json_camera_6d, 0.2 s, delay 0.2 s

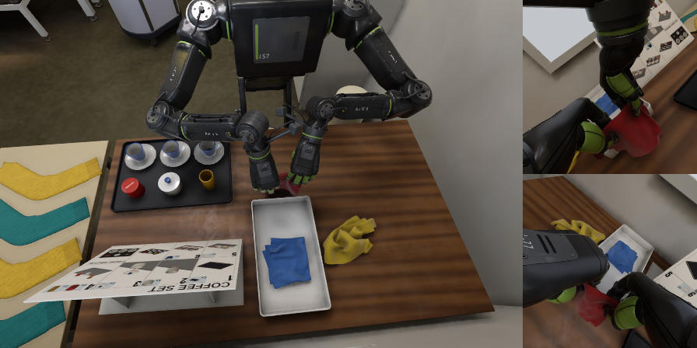R 30 13 736, 5 13 99, 25 96 -14, 0, tips 17 44 122, 21 59 124, 5 58 124, -13 55 122, -28 57 109. L 94 10 738, -15 53 83, 20 -81 55, 0, tips 14 -39 125, 24 -51 126, 5 -52 126, -13 -47 121, -28 -49 110. Base. Camera 802, 1 -44 -90
{"right": {"position": [0.030, 0.013, 0.736], "rotation": [0.967, -0.254, -0.019, 0.249, 0.958, -0.142], "gripper": 0.000, "thumb": [0.017, 0.044, 0.122], "index": [0.021, 0.059, 0.124], "middle": [0.005, 0.058, 0.124], "ring": [-0.013, 0.055, 0.122], "little": [-0.028, 0.057, 0.109]}, "left": {"position": [0.094, 0.010, 0.738], "rotation": [-0.968, -0.251, -0.014, 0.202, -0.809, 0.552], "gripper": 0.000, "thumb": [0.014, -0.039, 0.125], "index": [0.024, -0.051, 0.126], "middle": [0.005, -0.052, 0.126], "ring": [-0.013, -0.047, 0.121], "little": [-0.028, -0.049, 0.110]}, "base": [0.000, 0.000, 0.000]}

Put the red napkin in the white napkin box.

{"right": {"position": [0.033, 0.047, 0.727], "rotation": [0.968, -0.250, 0.005, 0.248, 0.958, -0.148], "gripper": 0.000, "thumb": [0.017, 0.056, 0.116], "index": [0.021, 0.051, 0.122], "middle": [0.004, 0.055, 0.123], "ring": [-0.013, 0.055, 0.122], "little": [-0.028, 0.057, 0.109]}, "left": {"position": [0.099, 0.043, 0.729], "rotation": [-0.962, -0.273, -0.028, 0.213, -0.808, 0.549], "gripper": 0.000, "thumb": [0.017, -0.064, 0.114], "index": [0.020, -0.037, 0.120], "middle": [0.004, -0.044, 0.123], "ring": [-0.013, -0.048, 0.121], "little": [-0.028, -0.049, 0.110]}, "base": [0.000, 0.000, 0.000]}
